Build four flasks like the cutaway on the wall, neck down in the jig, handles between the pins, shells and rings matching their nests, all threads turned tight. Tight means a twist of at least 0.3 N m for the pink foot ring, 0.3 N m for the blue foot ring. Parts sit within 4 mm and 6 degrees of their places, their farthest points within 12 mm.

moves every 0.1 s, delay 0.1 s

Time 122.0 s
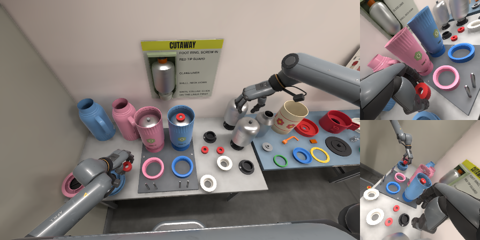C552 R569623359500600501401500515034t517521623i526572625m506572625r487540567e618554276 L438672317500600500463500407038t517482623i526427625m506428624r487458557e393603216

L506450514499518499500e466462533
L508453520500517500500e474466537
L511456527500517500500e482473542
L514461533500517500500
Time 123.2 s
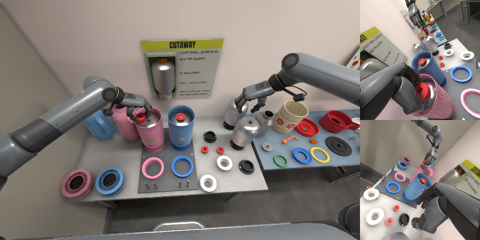C552 R569623359500600501401500515034t517521623i526572625m506572625r487540567e618554276 L457635359501600498409500459038t517482623i526427625m506428624r486458557e388585273

L508509518501508500500t502485498
L503509507501504500500
L500504502501502500500
hold
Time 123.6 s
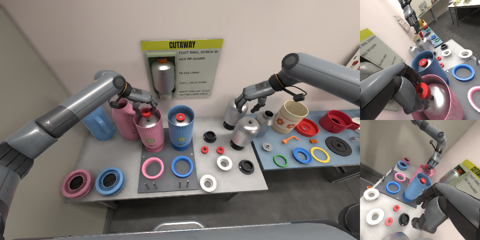C552 R569623359500600501401500515034t517521623i526572625m506572625r487540567e617554275 L461638366501600499405500470038t517482624i526427625m506428624r486458557e397585283

hold
hold
hold
L500509500
L500518500
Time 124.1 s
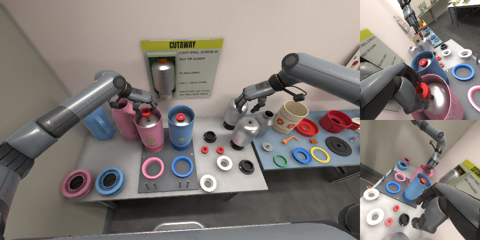C552 R569623359500600501401500515034t517521623i526572625m506572625r487540567e617554276 L461638367500600499405500470038t517482624i526427625m506428624r486458557e397586283

L500519500499500499500
L500516500
L500514500500500500500
L499512500
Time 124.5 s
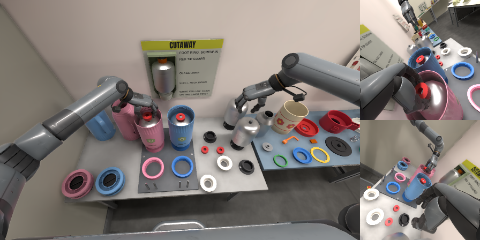C552 R569623359500600501401500515034t517522623i526572625m506572625r487540567e618554276 L461646367501600498405501470038t517482624i526427625m506428624r486458557e399588283

L500510500
L500507500
L499504500
hold
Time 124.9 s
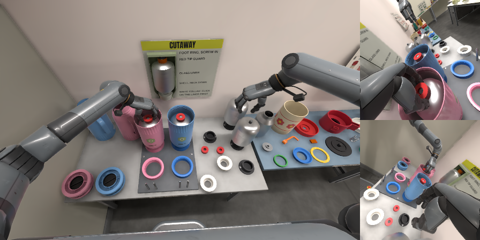C552 R569623359500600501401500515034t517521623i526572625m506572625r487540567e618554276 L461650367501600499405501470038t517482624i526427625m506428624r486458557e400590283

L500500500
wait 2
Lt501493499i500504499m500503499
Lt500499500i500501500m500501500
Lt500501500i500499500m500499500
Lt500501500i500498500m500498500
Lt500502500i500498500m500497500
Lt500503500i500497500m500497500
Lt500505500i501494500m500493500r500501504
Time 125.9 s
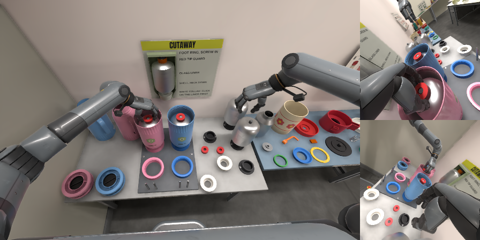C552 R569623359500600501401500515034t517521623i526572625m506572625r487540567e618554276 L461650367501600499405501470042t517484624i526425625m506426624r486458557e400590283

Lt500503500r500501505
Lm500496500r500501505
Lr500501505
L500495500r500501505
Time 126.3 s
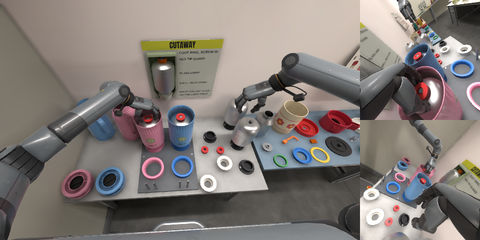C552 R569623359500600501401500515034t517521623i526572625m506572625r487540567e618554276 L460650367501600499405501470052t517488624i527419625m506419625r487459561e400590283

L500486500
L500478500
L500473500r500500501
L500475500
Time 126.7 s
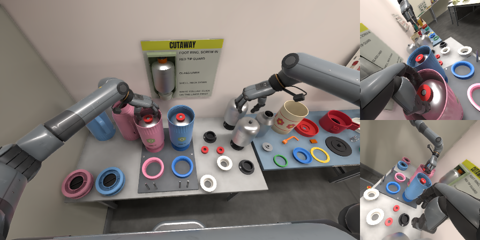C552 R569623359500600501401500515034t517521623i526572625m506572625r487540567e618554276 L461645367501600499405501470052t517488624i527419625m506419625r487460566e399588283

L500480500
L500488500
hold
hold
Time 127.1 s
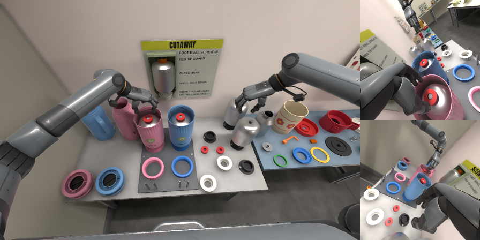C552 R569623359500600501401500515034t517521623i526572625m506572625r487540567e618554276 L460637367501600499405501470052t517488624i527419625m506419625r487460566e397585284

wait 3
Li500499500
Lt500506501i501492502m500496501r500501505
Lt500514500i501487501m500487501r500497526
Lt500521498i502480499m500479500r498471550
Lt500519497i502482497m500479499r496443549
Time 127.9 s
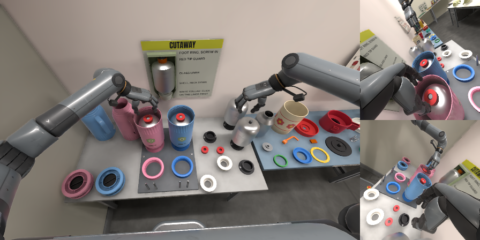C552 R569623359500600501401500515034t517521623i526572625m506572625r487540567e618554276 L460637367501600499405501470064t517494624i527412626m506415625r487461574e397585284

Lt500513498m500486499r495442529
Lm500493499r497464508
Li500499500r498483498
Lr499490498
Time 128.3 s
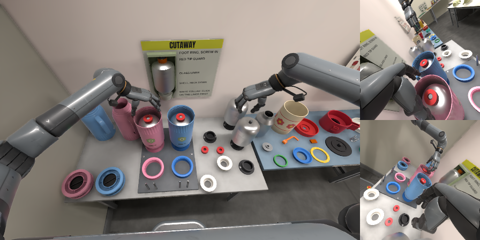C552 R569623359500600501401500515034t517521623i526572625m506572625r487540567e618554276 L460637367501600499405501470096t517513622i529394623m506394625r483403623e397585284

Rt500499501i500502500
Rt500492502i501510502m500506501r500499505
Rt500480501i502522501m500517501r500501524
Rt500471499i502525500m500527501r499527549
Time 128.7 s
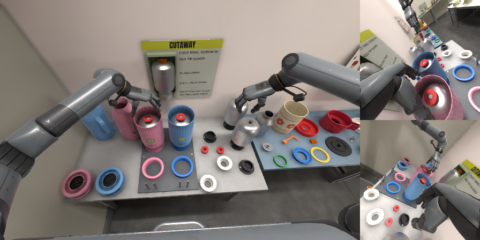C552 R569623359500600501401500515038t516519624i526575626m506573625r487540567e618554276 L461637367501600499405501470096t517513622i529394623m506393624r482394621e397585284

Rt501473497i502523497m500527499r496554550
Ri501514497m500520498r495564530
Rm500510498r497538509
Rr498519498
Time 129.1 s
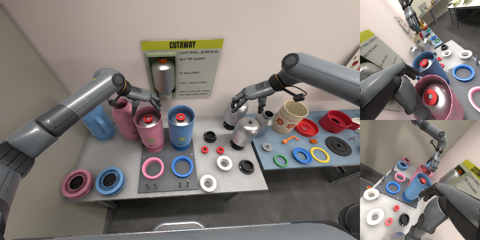C552 R569623359500600501401500515096t517489623i529604624m506603625r484585623e618554276 L460637367501600499405501470096t517513622i529394623m506393624r482393621e397585284

Rt500499500r499508498
Rt499505501i499491501m500494500r500500498 L496499502500498500500
Rt500511502i499485501m500488500r501491499 L488499507500495500500
Rt500514502i499486501m500488500r501489500 L478500512500492500500
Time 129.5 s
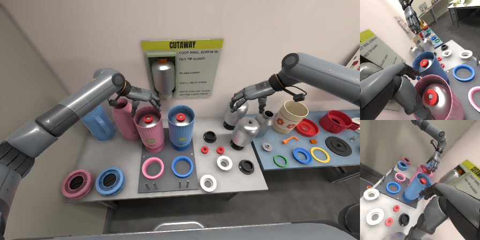C552 R569623359500600501401500515096t517487622i529604624m506606624r482604621e618554276 L460636367501600499405500469096t517513622i529394623m506393624r482393621e397585284

Rt500512501i499488500m500488500r501489500 L470501518500489500500
Ri499488500m500488500r501488500 L463501522500486500500
Ri499489500m500488500r501489500 L460501524501485500500
Rt500503498i499488500m500488500r501489500 L459502524501485501500
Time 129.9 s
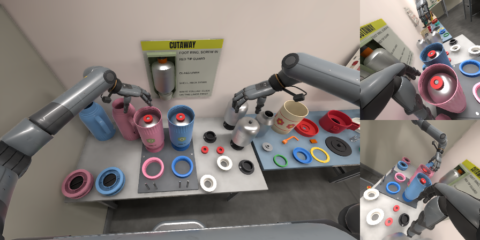C552 R569623359500600501401500515068t517503626i527586625m506590624r484589621e618554276 L448637375501600499411500454096t517513622i529394623m506393624r482393621e396584284

Rt500508499i499488500m500488500r501488500 L459503525500485501500
Rt500510500i500495500m500488500r501488500 L461504524500485500500
Rt500511500i499494500m500493500r500495500 L465506521500486500500
Rt500511500m500495500r500495500 L473508516501489501500
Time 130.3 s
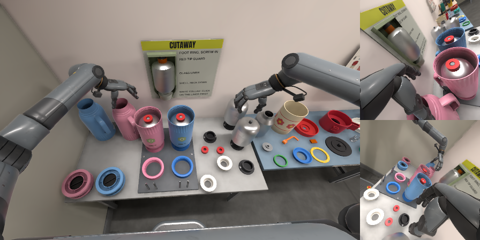C552 R569623359500600501401500515048t517510624i526572625m506575625r485575621e618554276 L430638386501600499424500435096t517513622i529394623m506393624r482393621e397583286

Rt500511500m500497500 L484509510501493501500
Rt500502500i500497500 L492507504500496501500
Rt500509498i500494498m500495499 L497503501
Rt500503500i500501500m500499500
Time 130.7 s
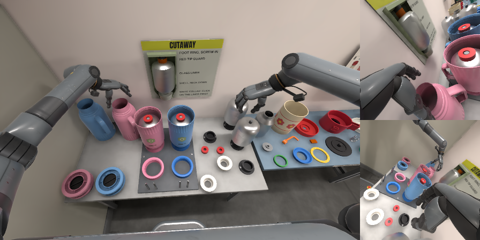C552 R569623359500600501401500515032t517521624i526569625m506570625r485570621e618554276 L422642391500600499432499426096t517513622i529394623m506393624r482393621e399582288

Rt500508499i500498499m500499500
Rt500500501i500504501m500502501
hold
Rm500501500
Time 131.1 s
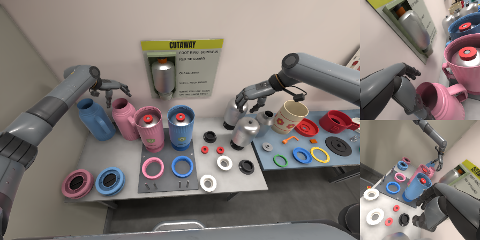C552 R569623359500600501401500515025t517527623i525567624m506568624r485570621e618554276 L422642391500600499433499426096t517513622i529394623m506393624r482393621e399582288

hold
Rt500499500
L500504500t500499500i500501500m500501500r500504500
L500511500t500495502i500503501m500502501
L500518500t500498500i500501500m500503500r500502500
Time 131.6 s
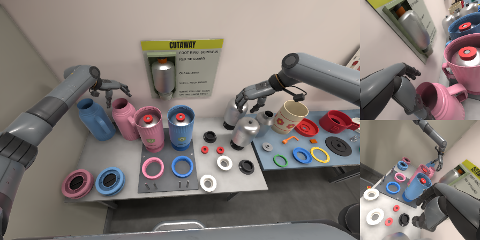C552 R569623359500600501401500515029t517524624i526569625m506569624r485570621e618554276 L422643391500600499433499426096t517513622i529394624m506393624r482394621e399583288

L500521500501499499500t500497501i500503501m500504500r500501500
L500519500
L500515499500500500500
L500509500
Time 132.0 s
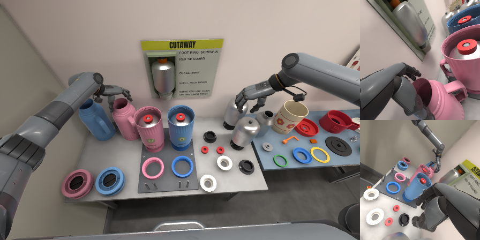C552 R569623359500600501401500515029t517524624i526569625m506569624r485570621e618554276 L422651391501600500433500426095t517509623i529397624m506397624r482397621e402585288

hold
hold
hold
hold
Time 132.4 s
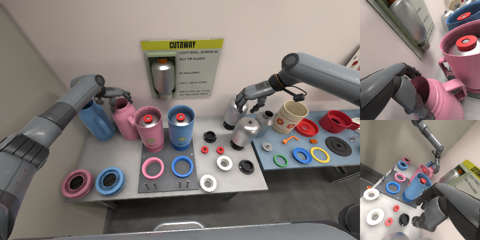C552 R569623359500600501401500515029t517524624i526569625m506569624r485570621e618554276 L422653391501600499433500426094t517509623i529398625m506397624r482397621e403586289

hold
Lt500493500i500505500m500505500r500505500
hold
Li500504500m500505500r500505500
Lt500495500i500504500m500505500r500505500
Lt500494500i500504500m500505500r500505500
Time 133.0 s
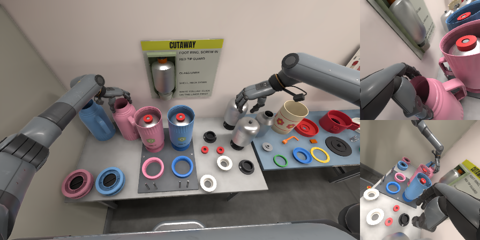C552 R569623359500600501401500515029t517524624i526569625m506569624r485570621e618554276 L422653391501600499433500426082t517502623i528403625m506403624r483403621e403586289

Lt500493500i500504500m500501500r500505500
Lt499499500i500504500r500505500
Lt500491501m500503500
Lt501475500i499512501m500509500
Lt503459495i499520500m500513499
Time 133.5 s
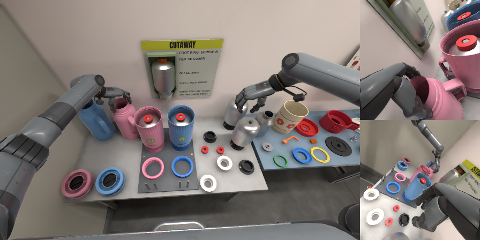C552 R569623359500600501401500515029t517524624i526569625m506569624r485570621e618554276 L422653391501600499433500426078t517500623i528407625m506403624r483409621e403586289

R496499504500501501500 L500494499t503456494i498523500m500515500r500501500e495495499
R488499511500503503500 L500484500t503457493i498524499m500516499r500507500
R478497518500505505500e492506514 L498471500500500498500m500517499
R468495524501507507500e489508518 L494461499500500497500
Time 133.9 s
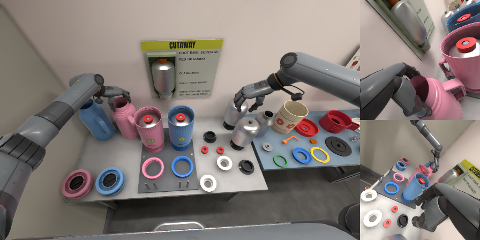C552 R567623361498600501402498517029t517524624i526569625m506569624r485570621e617555277 L422650391501600500433500426074t516496624i528407625m506403624r483409621e401584288

R460493528502510510500e488509518 L491453499499500496500
R457492527502511512500 L490449499499500495500
R458490525503512513500 L490446499499500493500
R459489523504512514500 L490446498499501493500
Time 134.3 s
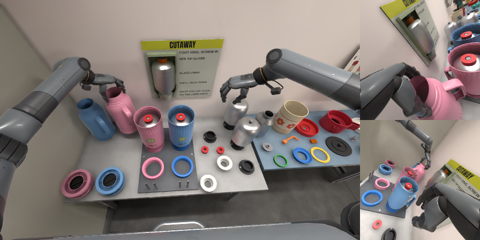C552 R551620372484599503406484530029t517524624i526569625m506569624r485570621e612559285 L419631391506600499433503426074t516496624i528408625m506403624r484410621e396578287

R460489519505511515500 L490446498499501493500t505458492r500507500
R462489514506511515500 L490447499499500492500
R465487504507510515500 L490447499499500491500e496477504
R468486492508508516500 L490447498499500490500
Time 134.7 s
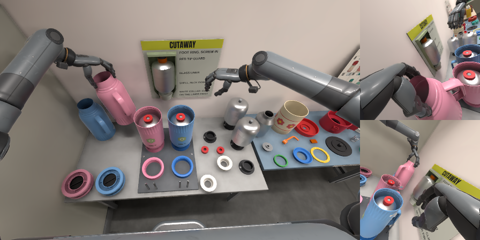C552 R533615381465593513418463543029t517524624i526569625m506569624r485570621e608564288 L415608390517599497433509426074t517496624i528407625m506403624r484411621e392571288

R476486481509507516500 L489447498499500490500
R486489472509506516500 L490449498499500490500
R493491467510504516500 L495455496499501490500
R498494467510502516500e508542458 L501465493499501491500
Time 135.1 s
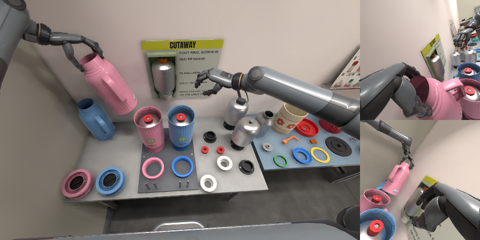C552 R521609375447580529434440545029t517524624i526569625m506569624r485570621e613568280 L410585390531595496435518426074t517496624i528407625m506404624r484411621e393561290

R502495470510500516500e498553455 L511479487499500491500
R504496472510498516500e488559454 L523493480499500489500
R504497474510497516500e479558457 L531504474498500486500
R504497475510495516500 L536509470498500484500
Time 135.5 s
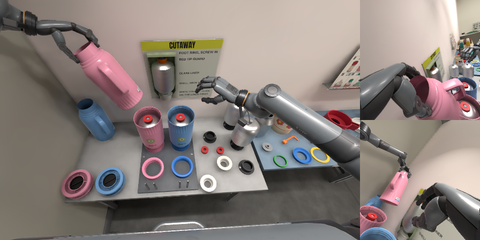C552 R520606363430560540451420535029t517524624i526569625m506569624r485570621e612589262 L415575384544589494438526426074t517496624i528408625m506404624r484411621e389562286

R504498478510493516500e463548469 L537510470498500482500
R504499481510492515500e462539479 L537511471498501481500
R503499483509491515500e464531488 L535511473499501480500
R503499484508489515500e466526495 L532511476499501480500e498528474
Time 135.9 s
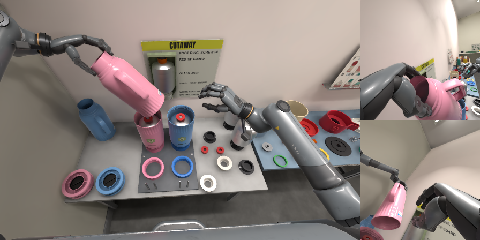C552 R522604353416536540469407519029t517524624i526569625m506569624r485570621e599609249 L432579371565575492446539425074t517497624i528408625m506404624r484411621e383575273

R502499485507488514500e466521501 L529510478498501481500
R501499486506487513500e468516506 L526510479498501482500
R501500488505487513500e472512510 L521513481499500483500
R501500490504488512500e475509512 L516517485499500484500
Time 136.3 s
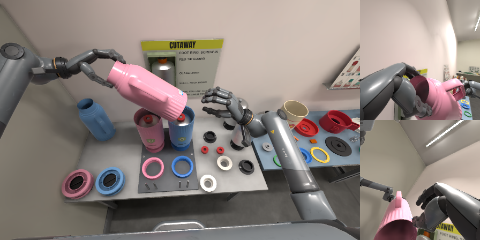C552 R523602346405514528487401504029t517524624i526569625m506569624r485570621e585618248 L446582361583554490458551425074t517497624i528408625m506404624r484411621e383586263

R500499493503490509500e479506511 L510522489499501484500
R499499495502492506500e484504509 L505526491499501483500
R499500497501495504500e490502506 L502529493499501482500
L500529494499501482500
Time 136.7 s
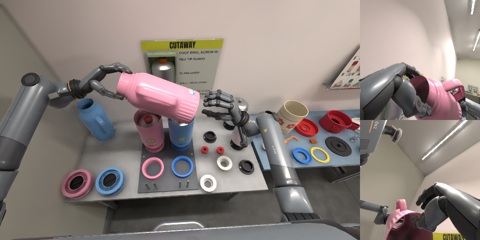C552 R523601342401499514501400499029t517524624i526569625m506569624r485570621e576621252 L451590355594532489471558424074t517497624i528408625m506404624r484411621e390599256

L500528494499501481500
L500528494499501481500
L500526495499501482500
L500523496499501483500e531518502
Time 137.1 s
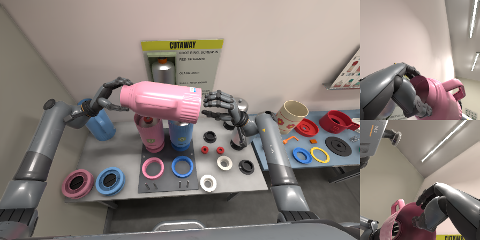C552 R523601342401497512502400498029t517524624i526569625m506569624r485570621e575621253 L450601353599505488488563423074t517497624i528408625m506404624r484411621e402610254

L501518496499501486500e528515503
L501513497499501490500
L500507498500500495500
L500502499500500498500
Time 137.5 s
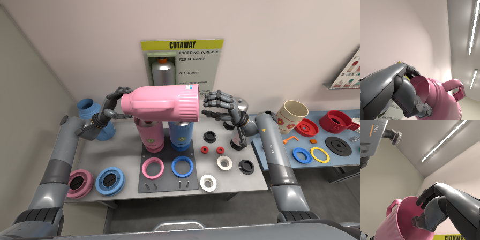C552 R523602342401497512502400498029t517524624i526569625m506569624r485570621e575621253 L450609351598484487500563423074t517497624i528408625m506404624r484411621e412616255

hold
L500500500
hold
hold
hold
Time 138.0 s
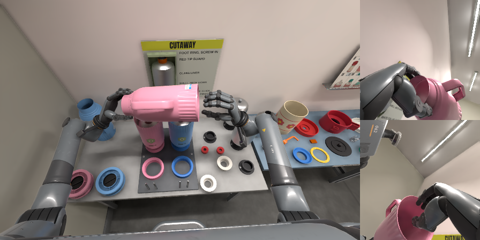C552 R523602342401497512502400498029t517524624i526569625m506569624r485570621e575621253 L450610351598483487501563423074t517497624i528408625m506404624r484411621e413616255

R492507504501499501500t500495500i500505500m500505500r500505500
R482513508502498502500t500489500i501511500m500511500r499510500
R474511508t500484500i501515500m500516500r499515500 L500500500500500499500
R472506505t500482500i502517500m500518500r498517500
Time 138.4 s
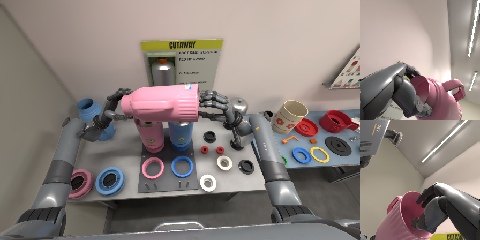C552 R518605344401495510504400497042t517518624i526576625m506576625r485577621e572621256 L450609351598483487501563423074t517497624i528408625m506404624r484411621e413616256

R477503501t500479499i502518500m500518500r498518500
R486501500t500476498i502518500m500518500r499515499 Lr500504500
R494501500t501475495i501513499m500517500r499514500
R498501500t501477493i501509499m500514500
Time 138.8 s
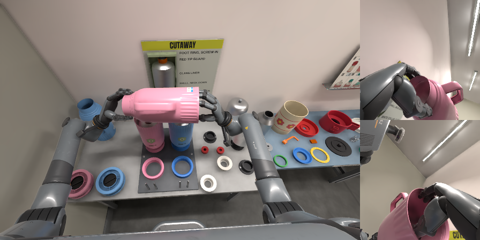C552 R510606345401495510504400497082t516498624i528597626m506596625r483597621e567622259 L450610351598483487500563423074t517497623i528408625m506404624r484411621e413616256

Rt502479492i501512496m500514498r499507500
Ri501513495m500514497r499509498
Rt502476491i502515495m500516497r499510498
Rt502472490i502516495m500518496r499511497
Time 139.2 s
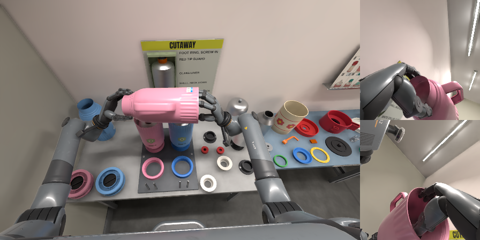C552 R509606345401495510504400497081t517501625i528598626m506598626r483601623e567622258 L450610351598483487500563423074t517497623i528408625m506404624r484411620e413616255

Rt502470489i502517494m500519495r499511497
Rt502470488i502518493m500519494r499512496
Rt503470488i502519492m500519494r499512496
R500501499t503469487i502519491m500520493r499512495
